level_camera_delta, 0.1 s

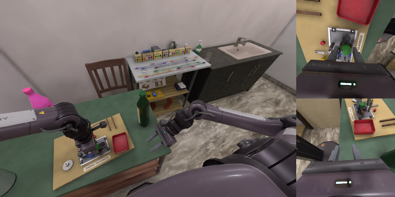R 14 572 216, -70 64 -30, -39 0 92, 40. L -270 595 212, 0 100 0, 48 0 -88, 46. Base. Camera 664, 0 73 68, 100 0 0

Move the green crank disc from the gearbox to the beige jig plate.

R500500500 L500499500500500500482 B500500500
